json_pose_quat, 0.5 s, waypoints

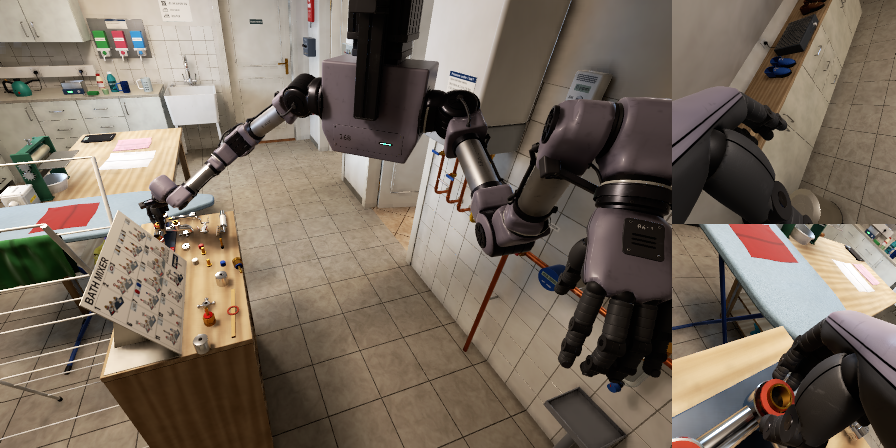R 230 -800 90, 4 -3 -100, -31 -95 1, 33, tips 15 21 124, 22 69 126, 5 68 126, -12 42 58, -28 40 52. L 593 425 530, 0 0 -100, -100 0 0, 96, tips 15 12 123, 26 -105 124, 5 -106 125, -16 -106 122, -40 -102 103. Base. Camera 933 256 831, -77 -31 -57, -39 92 3
{"right": {"position": [0.230, -0.800, 0.090], "rotation": [0.010, 0.988, -0.155, 0.022], "gripper": 0.033, "thumb": [0.015, 0.021, 0.124], "index": [0.022, 0.069, 0.126], "middle": [0.005, 0.068, 0.126], "ring": [-0.012, 0.042, 0.058], "little": [-0.028, 0.040, 0.052]}, "left": {"position": [0.593, 0.425, 0.530], "rotation": [0.000, 0.707, -0.707, 0.000], "gripper": 0.096, "thumb": [0.015, 0.012, 0.123], "index": [0.026, -0.105, 0.124], "middle": [0.005, -0.106, 0.125], "ring": [-0.016, -0.106, 0.122], "little": [-0.040, -0.102, 0.103]}, "base": [0.000, 0.000, 0.000]}

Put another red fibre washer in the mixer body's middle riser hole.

{"right": {"position": [0.230, -0.800, 0.101], "rotation": [0.006, 0.988, -0.155, 0.021], "gripper": 0.041, "thumb": [0.015, 0.016, 0.124], "index": [0.023, 0.076, 0.126], "middle": [0.005, 0.075, 0.125], "ring": [-0.012, 0.041, 0.059], "little": [-0.027, 0.039, 0.052]}, "left": {"position": [0.592, 0.424, 0.530]}}
